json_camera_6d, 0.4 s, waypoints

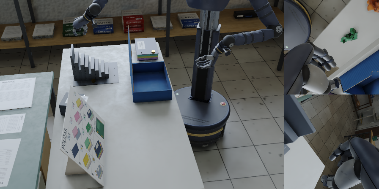R -395 -391 2148, -8 46 89, -97 16 -17, 23, tips 15 20 125, 16 73 126, 6 43 74, -10 40 66, -22 39 60. L 344 -192 2054, -97 17 16, -23 -77 -60, 24, tips 15 -28 124, 21 -66 125, 4 -66 125, -12 -67 122, -28 -69 109. Base. Camera 2046, -2 -78 -62
{"right": {"position": [-0.395, -0.391, 2.148], "rotation": [0.220, 0.875, -0.430, -0.972, 0.159, -0.172], "gripper": 0.023, "thumb": [0.015, 0.020, 0.125], "index": [0.016, 0.073, 0.126], "middle": [0.006, 0.043, 0.074], "ring": [-0.010, 0.040, 0.066], "little": [-0.022, 0.039, 0.060]}, "left": {"position": [0.344, -0.192, 2.054], "rotation": [-0.020, 0.618, -0.786, -0.227, -0.768, -0.599], "gripper": 0.024, "thumb": [0.015, -0.028, 0.124], "index": [0.021, -0.066, 0.125], "middle": [0.004, -0.066, 0.125], "ring": [-0.012, -0.067, 0.122], "little": [-0.028, -0.069, 0.109]}, "base": [0.000, 0.000, 0.000]}

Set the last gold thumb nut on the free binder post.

{"right": {"position": [-0.394, -0.389, 2.144], "rotation": [0.220, 0.877, -0.427, -0.972, 0.159, -0.173], "gripper": 0.022, "thumb": [0.015, 0.020, 0.125], "index": [0.015, 0.073, 0.126], "middle": [0.006, 0.043, 0.074], "ring": [-0.010, 0.040, 0.066], "little": [-0.021, 0.039, 0.060]}, "left": {"position": [0.346, -0.191, 2.053], "rotation": [-0.020, 0.619, -0.785, -0.226, -0.768, -0.600], "gripper": 0.024, "thumb": [0.015, -0.027, 0.124], "index": [0.021, -0.066, 0.125], "middle": [0.004, -0.066, 0.125], "ring": [-0.012, -0.067, 0.122], "little": [-0.028, -0.069, 0.109]}, "base": [0.000, 0.000, 0.198]}
